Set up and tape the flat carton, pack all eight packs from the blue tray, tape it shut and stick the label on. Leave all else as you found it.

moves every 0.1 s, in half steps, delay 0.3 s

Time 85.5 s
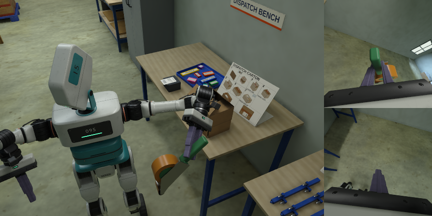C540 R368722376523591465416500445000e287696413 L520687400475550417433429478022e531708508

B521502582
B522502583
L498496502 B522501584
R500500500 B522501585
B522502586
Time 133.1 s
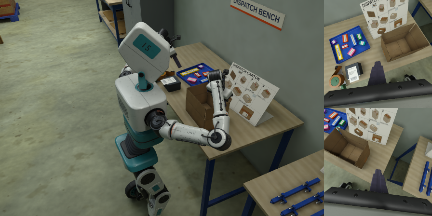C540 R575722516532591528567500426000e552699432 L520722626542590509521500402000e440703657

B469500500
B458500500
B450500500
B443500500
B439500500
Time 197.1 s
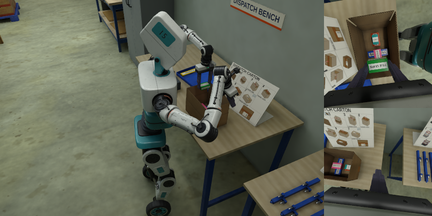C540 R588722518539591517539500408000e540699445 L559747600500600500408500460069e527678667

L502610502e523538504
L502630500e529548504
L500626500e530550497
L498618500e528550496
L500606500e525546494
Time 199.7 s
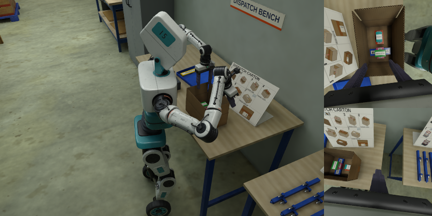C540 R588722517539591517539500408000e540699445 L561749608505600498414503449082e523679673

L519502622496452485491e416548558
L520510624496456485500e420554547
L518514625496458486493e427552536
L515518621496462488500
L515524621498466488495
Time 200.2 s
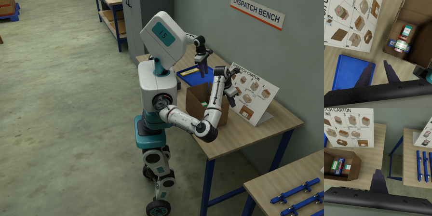C540 R588722517539591517539500408000e540699445 L566749642522598497446510417043e500690693

L515532621498468488500
L513536619498472490495
L511538620498474490500
L511540620498474490494
L511540620499474492500
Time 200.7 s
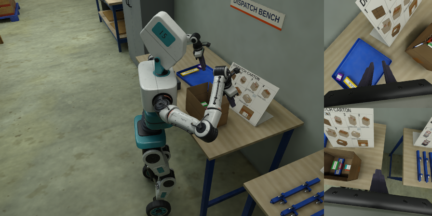C540 R588722518539591517539500408000e540699445 L570756675533594502478510403027e481706701

L511540620499476492495
L511540620498476490500
L511540620498474490495
L513540619498474490500
L513540617498476490497
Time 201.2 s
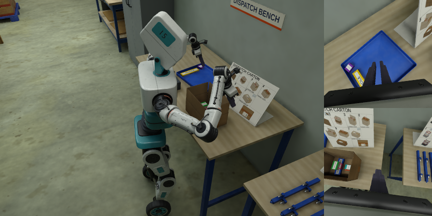C540 R588722517539591517539500408000e540699445 L573767708539592507502507400015e473714702

L511540620498476490500
L513540619498474490495
L513540619498474490500e560488497
L512536612501476492500e566492494
L509518571503486493500e546498495
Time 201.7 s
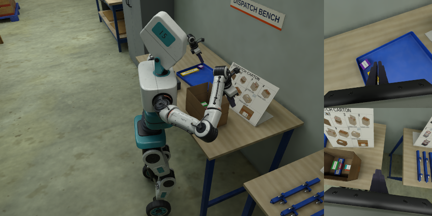C540 R588722517539591517539500408000e540699445 L575778741544589514526502404000e476714702

L506506523
hold
hold
hold
hold
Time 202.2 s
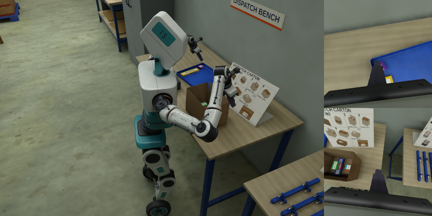C540 R588722518539591517539500408000e540699445 L577785760546587519539500408000e488713701

L500536498
L499570494
L499566496
L502542498
L508518489
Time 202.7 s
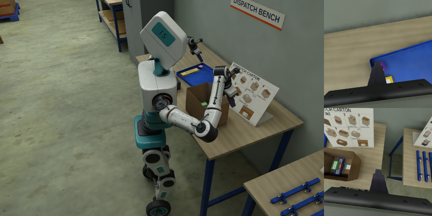C540 R588722517539591517539500408000e540699445 L577790759546587520539501408000e488714701

L515504477
L518502475498500500500
L519500477
L512492484
L503482495
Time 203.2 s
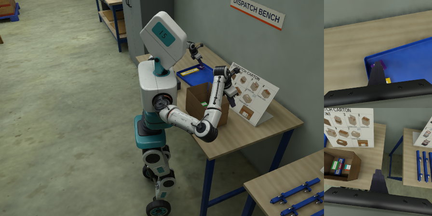C540 R588722517539591517539500408000e540699445 L579798756546586520539500408000e490716700

L500486500
L500494500
hold
hold
L498474500498492502510
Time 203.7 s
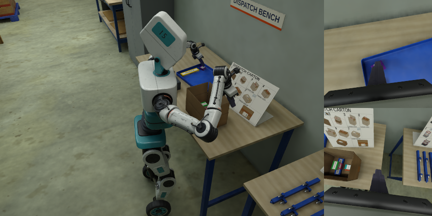C540 R588722517539591517539500408000e540699445 L581795753546587519539500408000e490716700

L498448500497484505537
L498450498493472509500
L494466499490460516540
L494472499489454518540
L495474497490456516523
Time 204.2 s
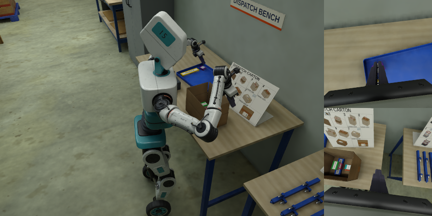C540 R588722517539591517539500408000e540699445 L581788753542588521547499412015e490714700

L495484497493472509500
hold
hold
hold
L500538500
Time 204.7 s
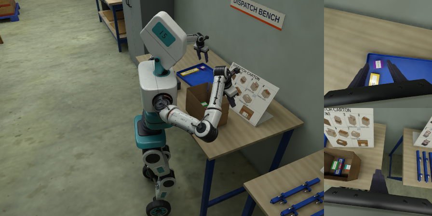C540 R588722517539591517539500408000e540699445 L580781753523594525574500432067e500709697

L498574502500502500500
L496578503
L498566500
L500548500
L500532500
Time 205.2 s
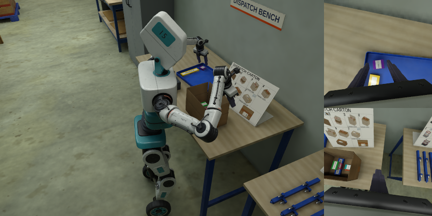C540 R588722517539591517539500408000e540699445 L579792753523594525573500432067e501712697

L502516500
L500506500
hold
L498500500500502500460
L500498500500502500460
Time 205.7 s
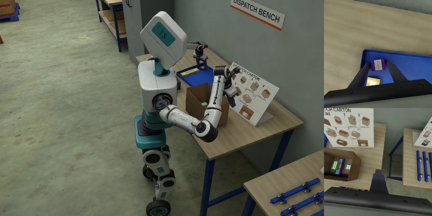C540 R588722518539591517539500408000e540699445 L579802753524594525573500432067e503717697

L500500500500500500460
L500500500500498500460
L500500500500500500490
L500500500500500500490
L500500500500500500490
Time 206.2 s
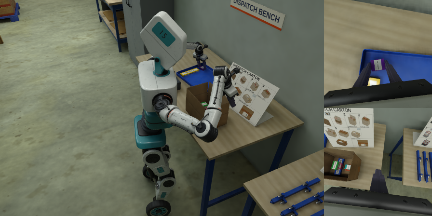C540 R588722517539591517539500408000e540699445 L579802753524594525573500431049e503717697

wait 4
L500464500
L499428494e481462505
L498420472500508500500
L495432444500516500500
L495446418500522500500
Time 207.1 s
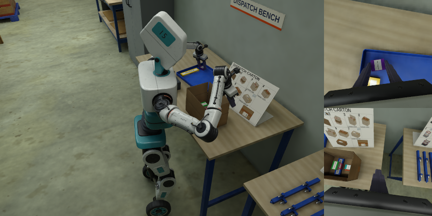C540 R588722518539591517539500408000e540699445 L579799753524594525573500431049e502716697

L494452396500528502500
L492454386498532502500
L492454386498532500500
L492456386498532500500
L492454384498532502500
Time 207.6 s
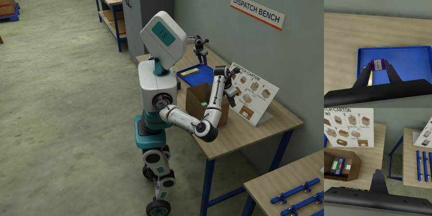C540 R588722518539591517539500408000e540699445 L578781736528594522560501420049e487709700

L492454384498532502500
L492456384498532500500
L492456384498532500500e502486498
L492454384498532502500e512480498
L492454384498532502500e516478497
